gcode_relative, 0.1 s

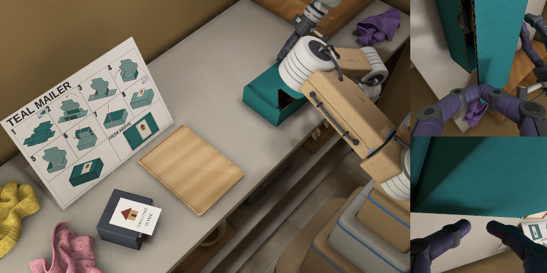R 554 -53 108, 17 60 -78, -41 77 49, 17, tips 0 -17 146, 0 17 147. L 370 -42 158, 56 -50 -66, 74 -4 67, 0, tips 0 6 145, 0 -3 144. Base. Camera 6 889 1150, 39 -43 -81, -73 -69 1

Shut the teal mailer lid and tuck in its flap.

T1 G91 G1 X-0.1 Y0.5 Z-3.2 A-0.2 B-0.4 C0.4 S17.2
